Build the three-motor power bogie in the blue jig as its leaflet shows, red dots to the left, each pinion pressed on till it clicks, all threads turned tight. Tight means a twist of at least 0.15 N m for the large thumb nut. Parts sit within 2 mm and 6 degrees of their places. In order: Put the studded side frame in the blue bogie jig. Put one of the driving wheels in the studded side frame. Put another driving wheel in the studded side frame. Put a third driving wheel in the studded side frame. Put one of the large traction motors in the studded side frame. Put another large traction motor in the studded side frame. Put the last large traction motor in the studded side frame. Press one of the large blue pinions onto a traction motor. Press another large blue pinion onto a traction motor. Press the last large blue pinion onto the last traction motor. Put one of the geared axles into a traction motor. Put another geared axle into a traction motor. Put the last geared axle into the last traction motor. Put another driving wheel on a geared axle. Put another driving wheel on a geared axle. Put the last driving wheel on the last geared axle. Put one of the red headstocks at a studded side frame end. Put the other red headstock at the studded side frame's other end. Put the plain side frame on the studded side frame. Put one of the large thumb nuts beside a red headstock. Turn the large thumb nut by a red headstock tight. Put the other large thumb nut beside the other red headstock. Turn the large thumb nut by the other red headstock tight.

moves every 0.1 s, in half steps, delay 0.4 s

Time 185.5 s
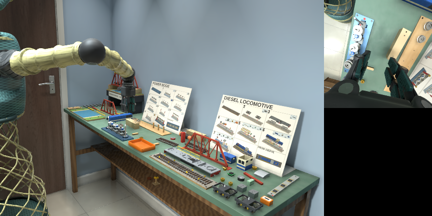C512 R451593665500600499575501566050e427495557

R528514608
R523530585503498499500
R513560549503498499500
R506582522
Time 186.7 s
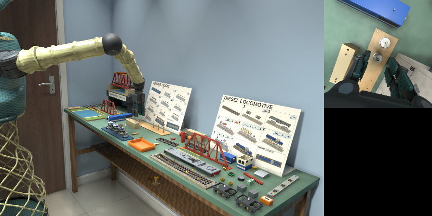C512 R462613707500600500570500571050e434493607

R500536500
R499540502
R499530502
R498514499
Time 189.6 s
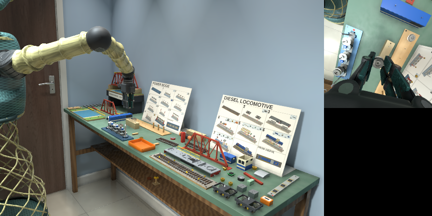C512 R443590667501600501576499565025e426491558

R468506440499504502500
R473508447497504501500
R481516461e474580462
R488526477e482544478
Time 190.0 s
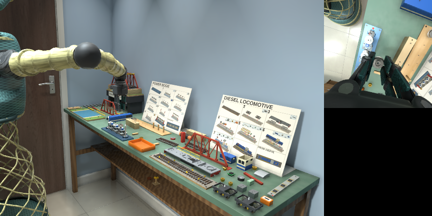C512 R436590652500600501578499563025e419513534

R493530489e493516492
R497528498
R498528499
R499524502
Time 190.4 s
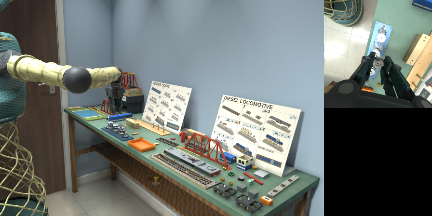C512 R432594644500600500579500561025e412532525

R497514501
hold
hold
hold
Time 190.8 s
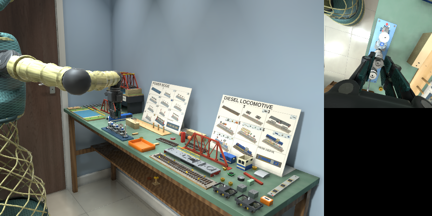C512 R432601643500600500579500561025e413532525

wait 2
R499500502
R499504502
R499508502
R500508500
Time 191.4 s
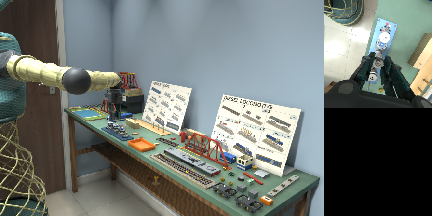C512 R432601643500600500579500561025e413532525

R500508500
R497510501
R497510501
R499510502
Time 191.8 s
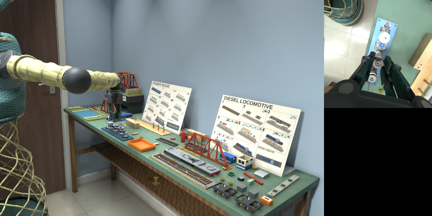C512 R432603643500600500579500561025e413531525

R500510500
R500510500
R498510499
R497510501
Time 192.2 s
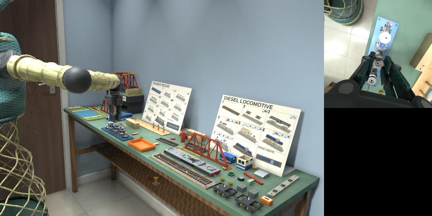C512 R432605643500600500579500562025e413531526

hold
R498498499
R500498500
hold
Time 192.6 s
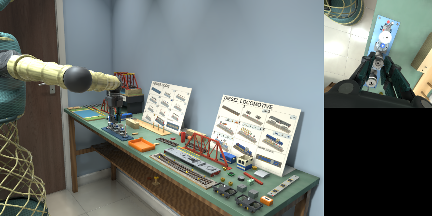C512 R432607643500600500579500562025e413530526

hold
hold
hold
R500500500500500500510
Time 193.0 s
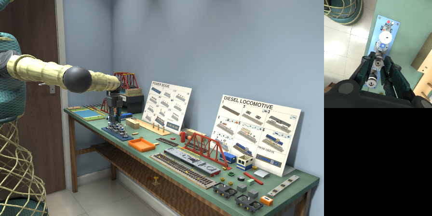C512 R432607643500600500579500561025e413530526

hold
hold
hold
R497496501
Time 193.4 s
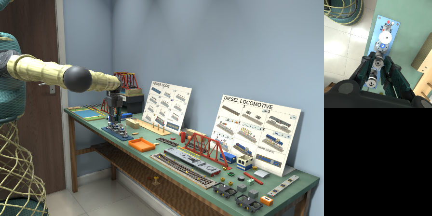C512 R432607643500600500579500561029e413530526

R497484501
R499466502500500500515
R500446507
R503434515
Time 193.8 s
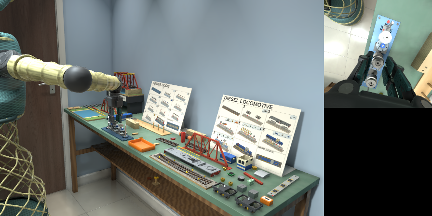C512 R432607643500600500579500561035e413530526

R510450535500496500500
R515478555500494500500
R519492567500494500500e542380584
R521496576500494500500e539388596
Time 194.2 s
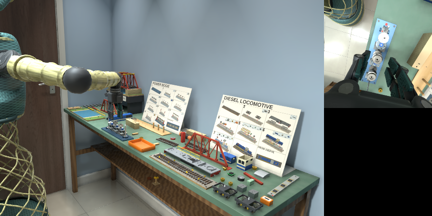C512 R432596645500600500579500561050e414529526

R526496584500492500500e538404607
R528498592500490500500
R531500607500488500500
R535500619503486499500
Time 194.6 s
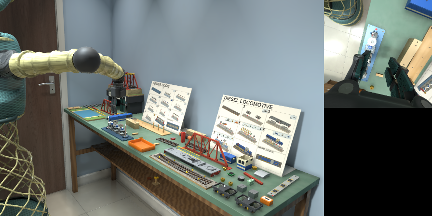C512 R437593661500600500575500566050e422505543

R537500625503484499500
R538498623503486499500
R538498623503488499500
R534506614501488498500e507504617
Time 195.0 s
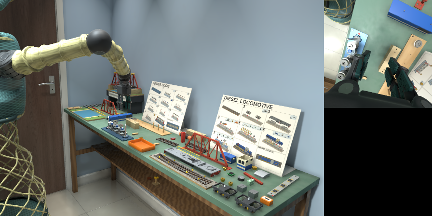C512 R443593682500600499570501572050e429488572

R528522597501490498500
R521544568
R512570535
R505582512
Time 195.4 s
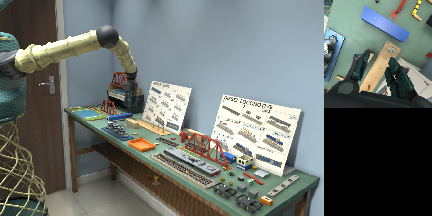C512 R451594708500600499562501578050e431485601

R502568501
R500542500
R498518499
hold
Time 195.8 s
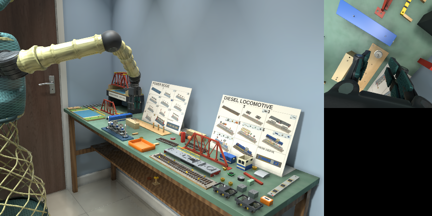C512 R454607718500600499560501580050e433491614

hold
hold
hold
R500516500500500500484
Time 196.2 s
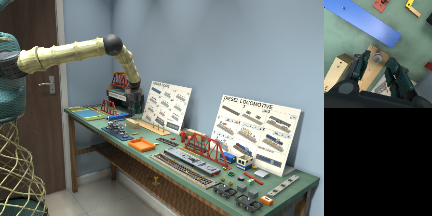C512 R454613718500600500560500580050e433494616

R500532500
R500534500
R500528500
R498516499
hold
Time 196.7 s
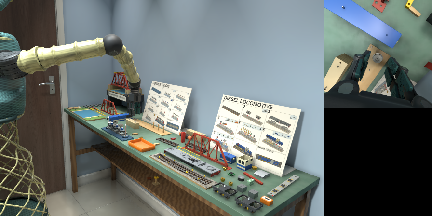C512 R454615718500600500560500580035e433495617

hold
R498500499500500500484
hold
hold
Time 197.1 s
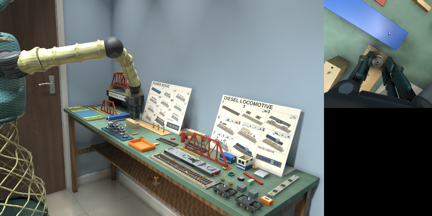C512 R454621718500600500560500580034e433497618

hold
hold
R500498500500500500491
hold
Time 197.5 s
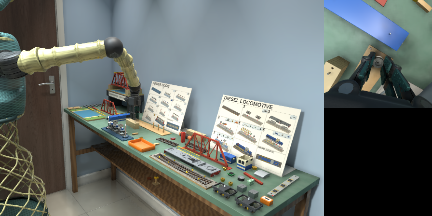C512 R454621717500600500560500580025e434497618

hold
R500482500
R500460500
R500424500
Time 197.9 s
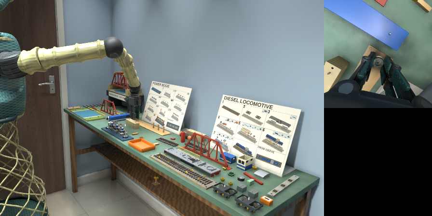C512 R454621717499600500560500580025e434497618

R496398500
R490390490
R483404474
R468434443500504500500
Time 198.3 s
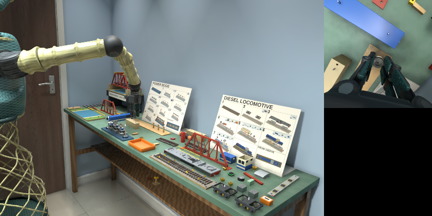C512 R454609717500600500561500580025e433493615

R455466414500510500500e496486403
R444488396499512502500e496502387
R440498392499514502500e492510385
R438500391497516501500e488518380
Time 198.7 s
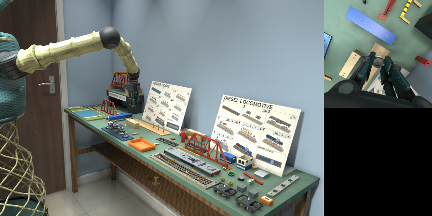C512 R449592708501600501562499578025e431483602

R437500388497516501500
R437500385499516502500
R439502389499516502500
R446504402497512501500
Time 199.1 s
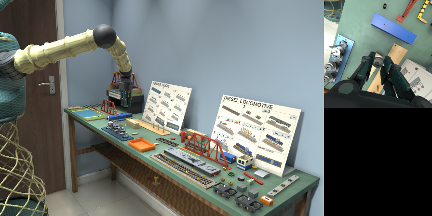C512 R438591688501600501570499572025e429485577

R454508420497510501500
R470516448
R484526472
R493530492
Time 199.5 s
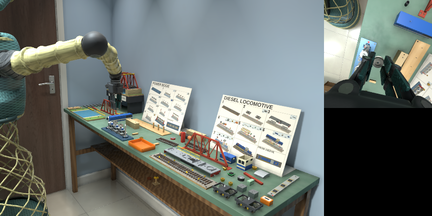C512 R426591664501600501577499564025e424499548

R498530499
R498528499
R498524499
R500514500
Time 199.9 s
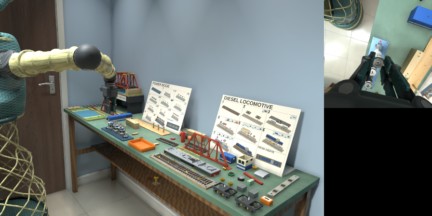C512 R422596657500600500579500562025e421508540

R499502502
hold
hold
hold
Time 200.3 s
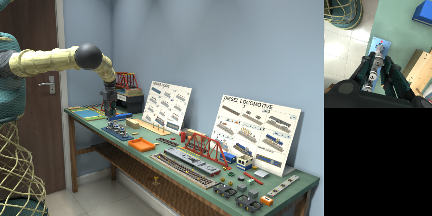C512 R422601656500600500579500562025e422507541

hold
R499500502
R499502502
R497504501500502500500
R497508501
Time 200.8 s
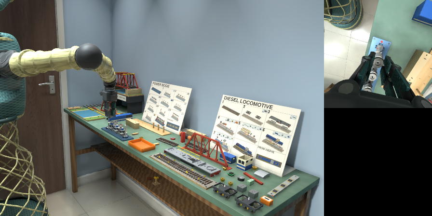C512 R422601656500600500579500562025e422507541

R497510501
R499510502
R500498500
hold
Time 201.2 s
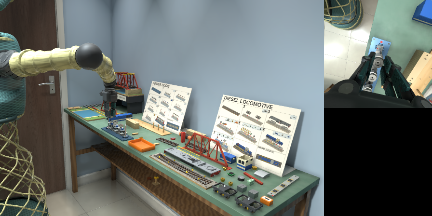C512 R421602657500600500579500561025e422507542

hold
R497500501
hold
hold
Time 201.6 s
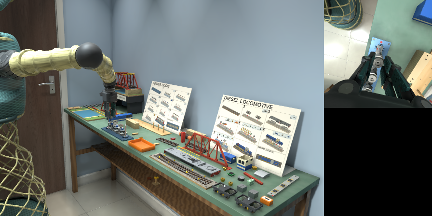C512 R422602657500600500579500561025e422507542

hold
R500500500
R502502501
R499500502
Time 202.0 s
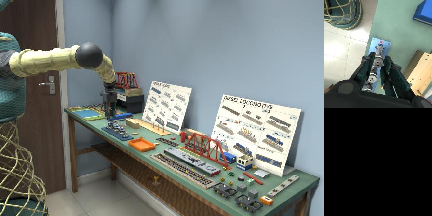C512 R421602657500600500579500561025e422507542

R496500502
R496498500
R497498498
hold
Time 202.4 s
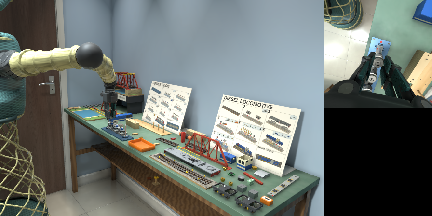C512 R422603657500600500579500561025e422507542

R501500498
hold
R502498501
R501498503
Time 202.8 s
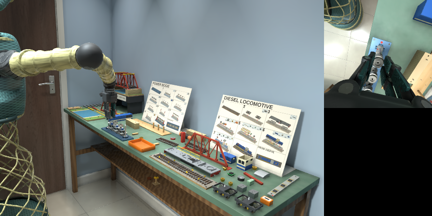C512 R421603656500600500579500561025e422507542

hold
hold
R497498501
hold
